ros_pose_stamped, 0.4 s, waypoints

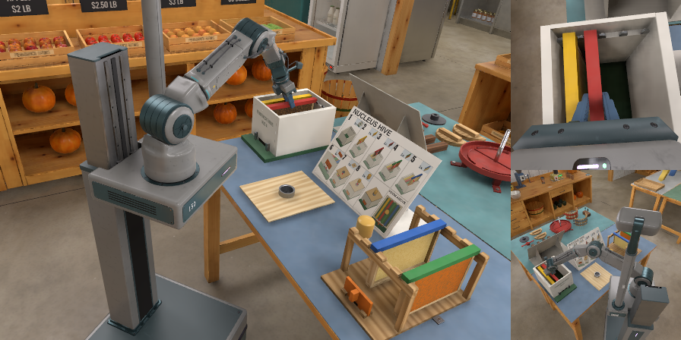R 161 733 938, 26 33 -91, 78 -62 -1, 24. Base. Camera 671 -856 1668, -32 78 -54, 91 41 5
pose: {position: {x: 0.1612, y: 0.7333, z: 0.9378}, orientation: {x: -0.880, y: -0.422, z: -0.193, w: 0.097}}
gripper: {position: 0.0236}
base: {forward: 0.0000, left: 0.0000, turn_left: 0.000}

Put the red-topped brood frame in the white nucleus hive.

pose: {position: {x: 0.1612, y: 0.7336, z: 0.9365}, orientation: {x: -0.880, y: -0.422, z: -0.193, w: 0.097}}
gripper: {position: 0.0386}
base: {forward: 0.0001, left: 0.0000, turn_left: 0.000}
